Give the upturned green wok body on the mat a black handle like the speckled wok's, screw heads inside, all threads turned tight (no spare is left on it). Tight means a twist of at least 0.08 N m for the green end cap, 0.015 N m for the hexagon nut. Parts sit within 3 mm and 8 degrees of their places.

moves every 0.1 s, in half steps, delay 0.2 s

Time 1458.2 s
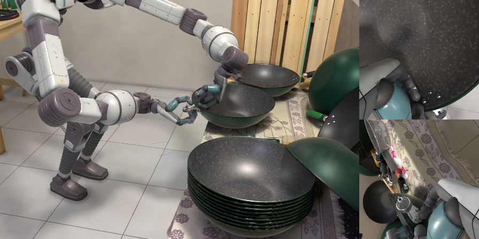C528 R521678624589455503540576449006t524540633i526577635m509555593e398650557 L521675624411539477473414458000t524456633i527427635m509445593e520614732

Rt501500500
hold
R502498500t500501500
R504498499e508494498
hold
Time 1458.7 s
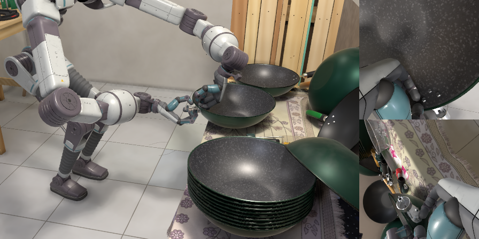C528 R521678624589455503540576449007t524539633i526578636m509555593e398650557 L521675624411539477473414458000t524456633i527427635m509445593e520614732

Ri500500501
R502498502i500499500
hold
hold
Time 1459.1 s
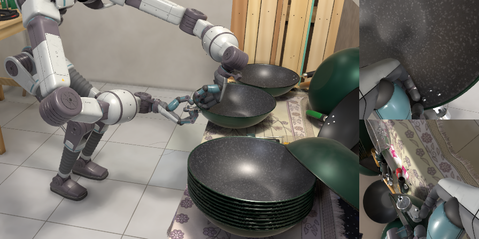C528 R522678624589455503540576449006t524540633i526578636m509555593e399649557 L521675624411539477473414458000t524456633i527427635m509445593e520613732

Ri500499500
R502498500
Ri500498500
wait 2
Ri500499500
R500500500
R498502500
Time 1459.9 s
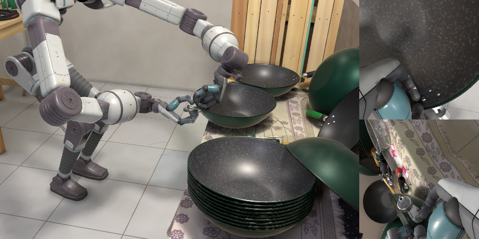C528 R522678624589455503540576449005t524540633i526576635m509555593e399649557 L521675624411539477473414458000t524456633i527427635m509445593e520613732

R496502501
R496502501i500501500
R496502501
hold
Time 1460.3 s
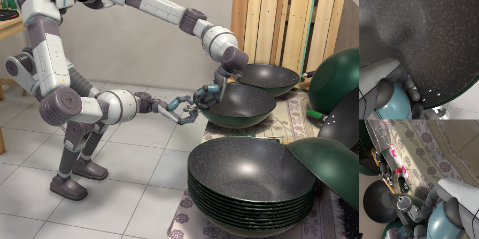C528 R521678624589455504540576449005t524540633i526576635m509555593e399649557 L521675624411539477473414458000t524456633i527427635m509445593e520613732

hold
hold
Rt500503500i500496500
Rt500505500i500495500
hold
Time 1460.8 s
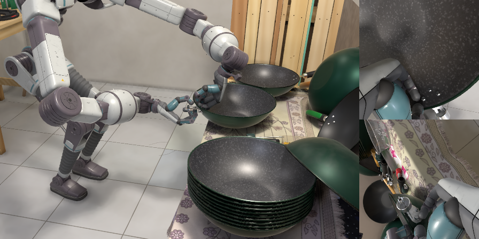C528 R521678624589455503540576449005t524540633i526576635m509555593e398649557 L521675624411539477473414458000t524456633i527427635m509445593e520613732

Rt500504500i501495500
Rt500503500i501495500
Rt500503500i501495500
Rt500504500i500495500
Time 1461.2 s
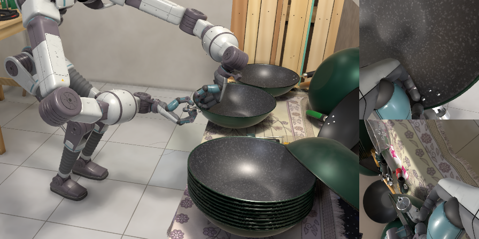C528 R521678624589455503540576449000t524546633i527570636m509555593e398649557 L521675624411539477473414458000t524456633i527427635m509445593e520613732

Rt500504500i500497500
Rt500504500
Rt500501499i500497499m500500499
Rt501503497i501495497m500500496
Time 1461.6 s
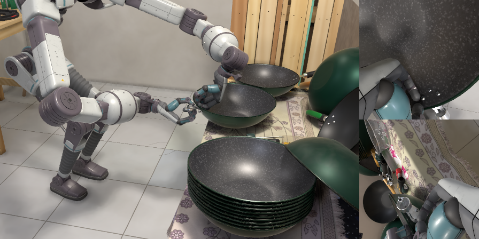C528 R521678624589455503540576449000t524549634i527566636m509555593e398649557 L521675624411539477473414458000t524456633i527427635m509445593e520613732

Rt501506496i501493496m500499496
Rm500500496
Ri501494497m500500496
Rm500500496
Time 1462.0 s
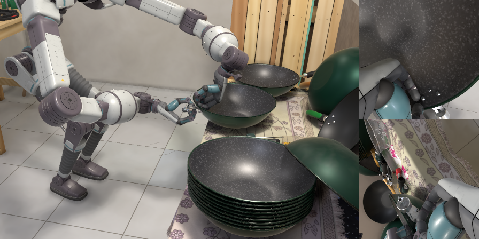C528 R521678624589455503540576449000t524549633i528565635m509554589e398649557 L521675624411539477473414458000t524456633i527427635m509445593e520613732

Rm500500496
Rm500500496
Rm500500496
Rm500500496
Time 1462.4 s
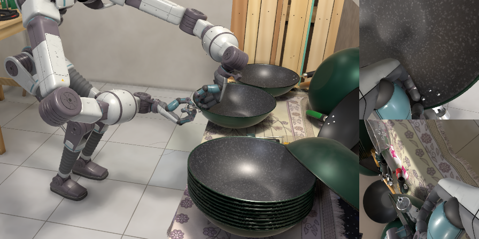C528 R521678624589455503540576449000t524549633i528565635m509555584e398649557 L521675624411539477473414458000t524456633i527427635m509445593e520613732

Rm500500496
Rm500501497
R500502498
R493504497t501503498i501498498m500500502 L502498502
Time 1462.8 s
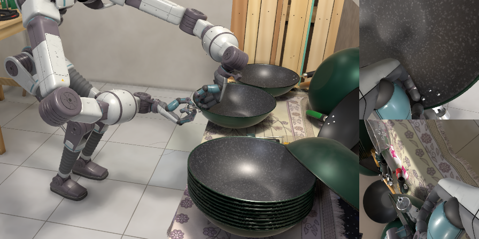C528 R521678624589455503540576449000t524549633i528565635m509555579e398649557 L521675624411539477473414458000t524456633i527427635m509445593e520613732

R489506494t500498500i499504500m500498508 L506496501
R492504489491502498500t500494500i499508500m500499509 L511498492500496500500
R499502486482504493500t500494501i499508501m500500508 L509502484498492500500
R503504485478504492500i499505500m500501506 L506506489498492500500
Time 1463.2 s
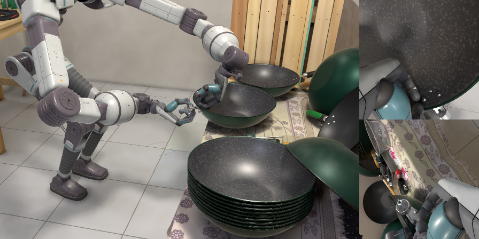C528 R519679623589455504540574446000t524547633i527568635m509554586e397649557 L523675623411539476473414457000t524456633i527427635m509445593e520613731

R505502485476504493500m500500505 L502508502500496500500
R506498491472510493500
R508498498472514491500
R507498503480510494500
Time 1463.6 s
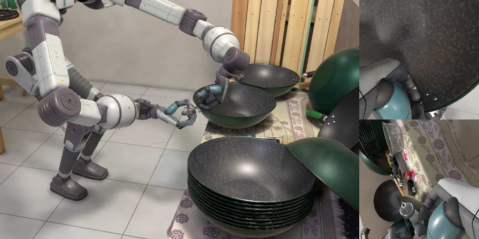C528 R520679620587451509541561432000t524543633i527573635m509554592e398650558 L523676622412539473475413457000t524456633i527427635m509445593e520614731

R507498503491504498500
R504498499498502498500
hold
hold
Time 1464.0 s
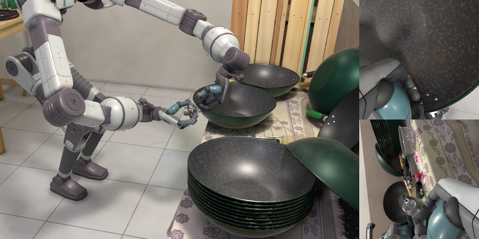C528 R522678620586450510539553425000t524543633i527573635m509554593e401652561 L523676622412539473475413457000t524456633i527427635m509445593e520614731

R498500498t500503500i500498500 L497496495
R497498496t500506500i500495500 L494490491
R499498496 L495492493
Rt500505500i501495500 L497500496
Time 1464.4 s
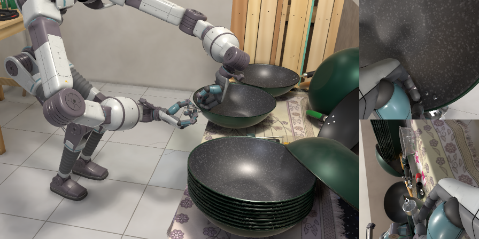C528 R521678620586450509539553425000t524545633i527571635m509554593e400652560 L523675621412539473475413457000t524456633i527427635m509445593e520614731

Rt500500499i500499499 L498504498
Rt501503498i501497498m500500499 L498502498i500500501
Rt501505496i501495497m500499496 L496500499
Rt501506496i501495497 L496502499
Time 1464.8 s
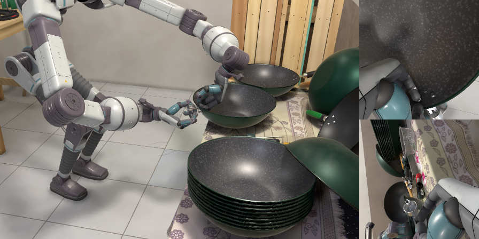C528 R521678620586450509539553425000t524547634i527569635m509554592e400652560 L522675621412539473475413457000t524456633i527427635m509445593e520614730

Rt501507496i501494497m500500496 L496502499
Rt501505498i501496498m500500496
Rm500500496
Rm500500496
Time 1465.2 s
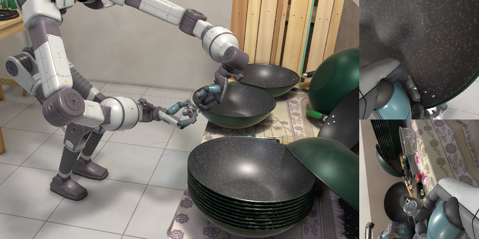C528 R521678620586450509539553425000t524547633i528569635m509554588e400652560 L522675621412539473475413457000t524456633i527428635m509445593e520614730

R500500500502498502500m500500496
R500500500513494505500i500495498m500500496e499488486
R500498502526488507500m500500496 Li499498502
R500498502533484510500t501506497m500501497
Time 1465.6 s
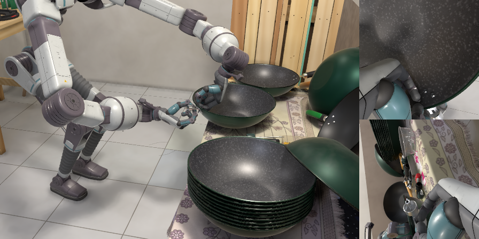C528 R521678620586451509540556428000t524547634i528569635m509553582e400651559 L522675621412539473475413457000t524456633i527428635m509445593e520614730

R500498500533484510500
R500498500533484510500t501507497i501494497m500502499
R500498500533482510500
R500500500533482510500m500501499
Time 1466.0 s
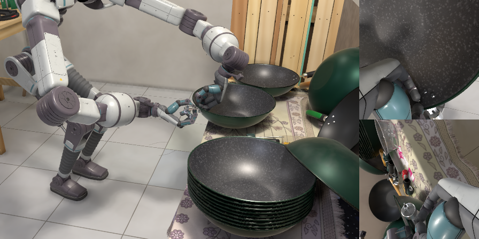C528 R521678620589454507543575449000t524547634i527569636m509555579e396647554 L522675621412539473475413457000t524456633i527427636m509445593e520614730

R500500500533484512500
R500498500531484512500
R500498500529484511500e486470472
R500500500518490507500 Li500498500
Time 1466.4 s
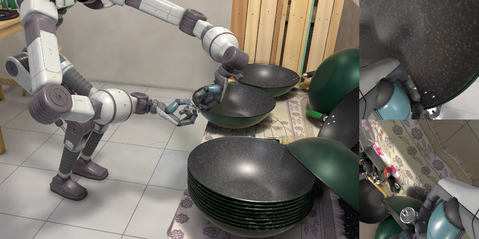C528 R521678620591459507542587474000t524547634i527569636m509556578e392642548 L522675621412539473475413457000t524456633i527427636m509445593e520614730

R502500498507496503500
Rt501506497i501495497
R502500500i501494497
Rt501505498i501495498 Li499499501
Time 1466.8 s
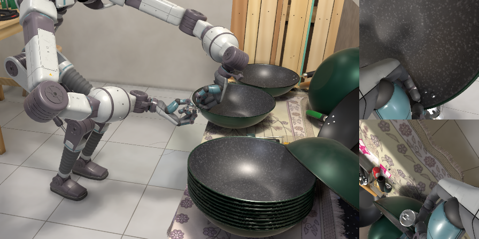C528 R521678620592461508540590484000t524547634i527569636m509556578e391639546 L522675621412539473475413457000t524456633i527426635m509445593e520614730

Rt500502499i500498499 L500500500
R500500500498500498500t500499500i500501500 L502498502
R502500500485506495500 L505498503i500500501
R502502500474512491500t500498500i500502500 L505500503
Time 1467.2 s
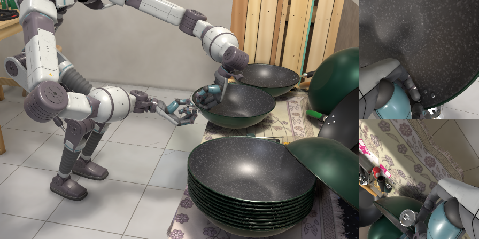C528 R521678620591460508541589482000t524547633i527570636m509556578e391639546 L522675621412539473475413457000t524456633i527426636m509445593e520614730

R500502500467516490500t500497500i500503500m500499503 L505506505i500501499
R498502500467516490500m500500507 L504510507i500501499
R500502500467518490500m500501508e522522526 Le501496504
R500502500467518490500m500500508 L500502502
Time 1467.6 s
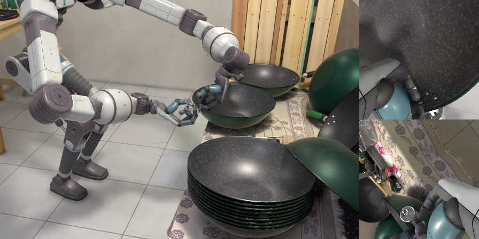C528 R521678620589456509543579456000t524544634i527573636m509555583e394644550 L523676622412539473475413457000t524456633i527427636m509445593e520614731

R502502500467516488500m499500507
R502502500469516488500m499499505
R502500500469518490500m500499504
R502500502470516492500
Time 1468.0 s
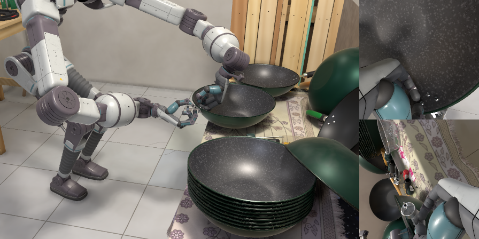C528 R521678620587452509542564436000t524543633i527573636m508555591e398649556 L523676622412539473475413457000t524456633i527427636m509445593e520614731

R500500500480510494500m500500501
R500500500
hold
hold
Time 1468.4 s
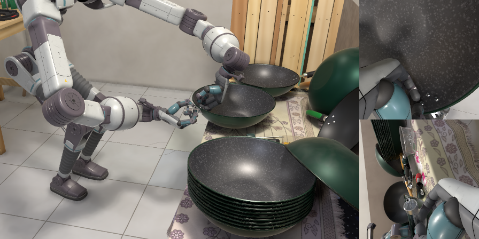C528 R521678620586450510539553424000t524543633i527573636m508554593e400651560 L523676622412539473475413457000t524456633i527427636m509445593e520614731

R498500498t500504500i500496500
R495500497500498500500t500505500i500494500
Rt500505500
Rt500501500i500498500
R500500500t501502498i501497497
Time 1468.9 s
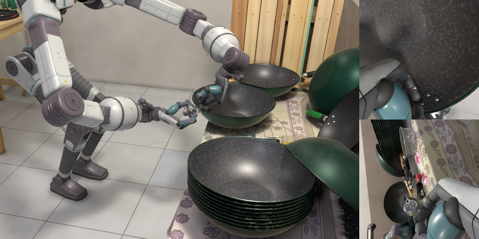C528 R521678619586450510540553425000t524546634i527570637m508554593e400651559 L523676622412539473475413457000t524456633i527427636m509445593e520614731

Rt501504497i501495496m500500496
Rt501506496i501493495
Ri501493496m500500496
Rt501507497m500500496
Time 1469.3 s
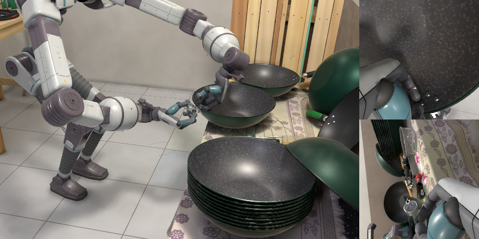C528 R521678619586450510540553425000t524546634i527569636m508555590e400651559 L523676622412539473475413457000t524456633i527427636m509445593e520614731

Rm500500496
Rm500500496
Ri501494497m500500496
hold
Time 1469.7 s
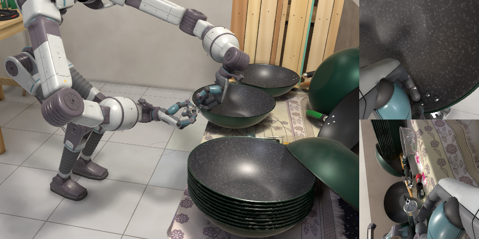C528 R521678619586450510540553425000t523546634i527569636m508555585e400651559 L523676622412539473475413457000t524456633i527427636m509445593e520614731

Rm500500496
hold
R498500498
Rt502507496m500501498
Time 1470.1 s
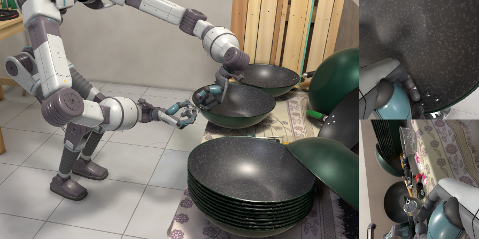C528 R521678619586450510540553425000t523546634i527569636m509555580e400651559 L523676622412539473475413457000t524456633i527427636m509445593e520614731

hold
hold
R498500500515494503500
R498500500528486509500e489482478
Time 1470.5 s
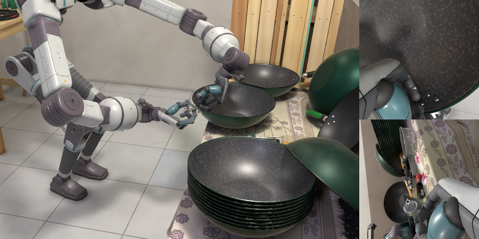C528 R521678619586450510540553425000t523546634i527569636m508556579e400651559 L523676622412539473475413457000t524456633i527427636m509445593e520614731

R496500501533484512500
R498500500533484512500
R498498500533484510500
R498498498533482510500
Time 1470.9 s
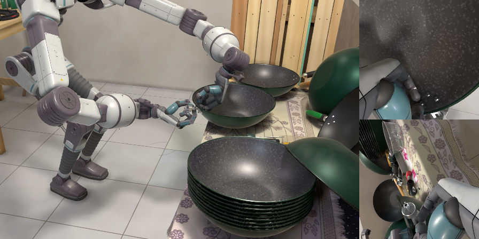C528 R521678620588454508543572446000t524547633i527569636m508556579e397647554 L523676622412539473475413457000t524456633i527427636m509445593e520614731

R498498498533482512500
R498498498533484512500
R498498500533484510500e484468471
R498498498531484510500
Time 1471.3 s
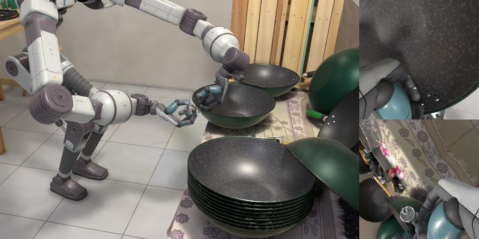C528 R520678619590458508542585468000t524547633i527569636m508556579e392642549 L523676622412539473475413457000t524456633i527427636m509445593e520614731

R498498498520490506500
R498500500507496503500
hold
R500500500
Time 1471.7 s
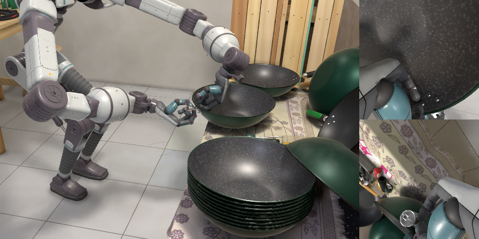C528 R520678619591460508541590484000t524547633i527569636m508556579e390638545 L523676622412539473475413457000t524456633i527427636m509445593e520614731

Rt501505498i501495498
Rt500502499i500498499
Rt500499500i500501500
hold
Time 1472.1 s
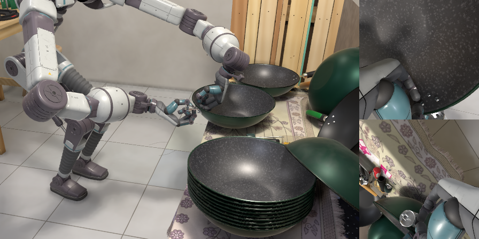C528 R520678619591461509540590484000t524547633i527569636m508556579e390638545 L523676622412539473475413457000t524456633i527427636m509445593e520614731

Rt500498500i500502500
Rt500497500i499504500m500499504
Rm500500507
Ri500502499m500500507
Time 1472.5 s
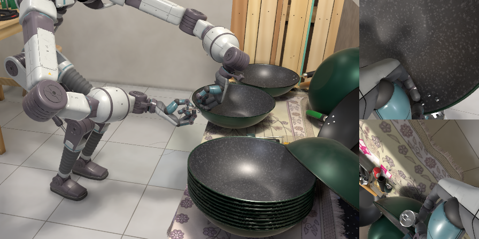C528 R520678619591461509540590484000t524544633i527572636m508555581e390638545 L523676622412539473475413457000t524456633i527427636m509445593e520614731

R500500500498500498500m500500508
R500500500487506495500m500500504
R500502500474512493500m500500503
R500502500467516490500m500500503
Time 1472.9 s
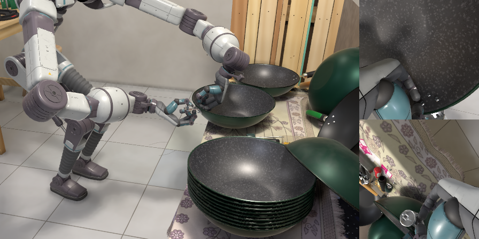C528 R520678619591459509542588479000t524543633i527573635m509555589e391639546 L523676622412539473475413457000t524456633i527427636m509445593e520614731

R500502500467516490500
R500502500467516490500
R500502500467518488500m500500502
R502500500469518488500e524524528
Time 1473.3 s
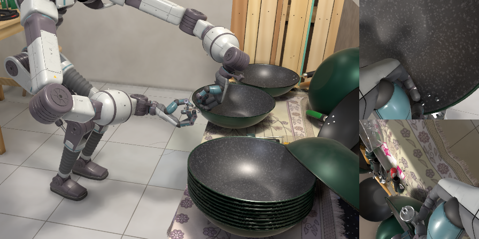C528 R520678619589456510543577454000t524543633i527573635m509555591e394644551 L523676622412539473475413457000t524456633i527427636m509445593e520614731

R502500500469516488500
R504500499467516488500
R502502502469516490500
R500500502482510493500
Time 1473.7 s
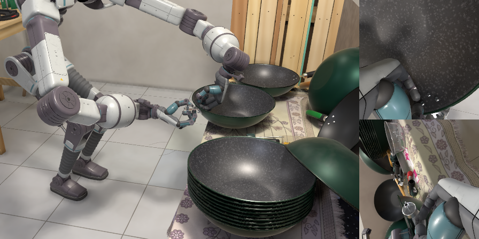C528 R520678619587451510542559431000t524543633i527573635m509555593e398649557 L523676622412539473475413457000t524456633i527427636m509445593e520614731

R500500500
hold
hold
R500500498t500502500i500498500
Rt500505500i500495500
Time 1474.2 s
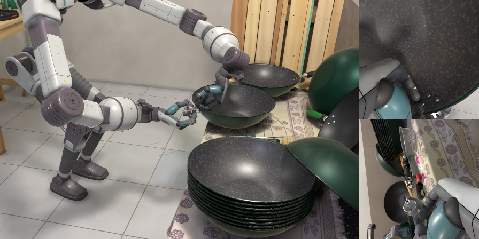C528 R520678619586450511540553425000t524543633i527573635m509555593e400651559 L523676622412539473475413457000t524456633i527427636m509445593e520614731

R500500498
Rt500504500i500495500
Rt500499500i500499500
Rt501502498i501497498m500500499
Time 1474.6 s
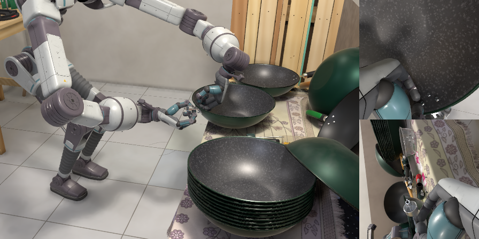C528 R520678619586450510540553425000t524547634i527570636m509555593e400651559 L523676622412539473475413457000t524456633i527427636m509445593e520614731

Rt501504497i501495497m500499496
Rt501506497i501495497
Rm500500496
Rt501507497i501494497m500500496
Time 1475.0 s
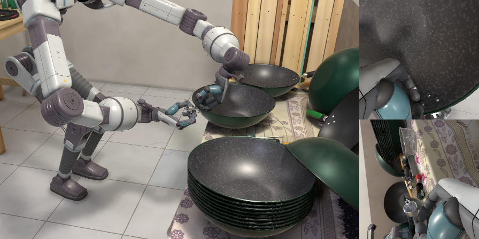C528 R520678619586450510540553425000t524546633i527569636m509554589e400651559 L523676622412539473475413457000t524456633i527427636m509445593e520614731

Rm500500496
Rm500500496
Rm500500496
hold
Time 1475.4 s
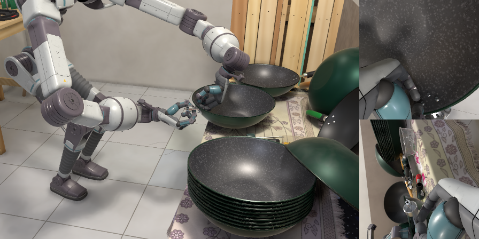C528 R520678619586450510540553425000t524546633i527569636m509554585e400651559 L523676622412539473475413457000t524456633i527427636m509445593e520614731

R502498502m500500496
hold
hold
Rm500501498
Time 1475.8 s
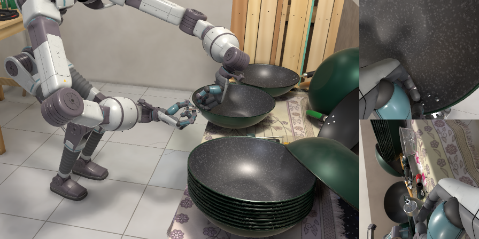C528 R521678619586450510540553425000t524546633i527569636m509554581e400651559 L523676622412539473475413457000t524456633i527427636m509445593e520614731

hold
hold
R498500498498500500500
R498502498
R498502498511494504500
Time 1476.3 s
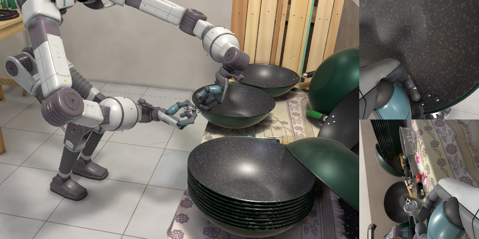C528 R520678619586450511540552425000t524546633i527569636m509555579e400650559 L523676622412539473475413457000t524456633i527427636m509445593e520614731

R498500500526488507500
R498498500533484510500e484476473
R498500500533482512500
R498500500533482512500
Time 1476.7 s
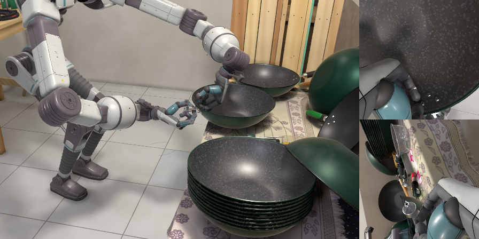C528 R520678619587452510543567440000t524546633i527569636m509555579e397648555 L523676622412539473475413457000t524456633i527427636m509445593e520614731

R498498500533484512500
R498498500533484512500
R498498500533482512500
R498498500533482512500
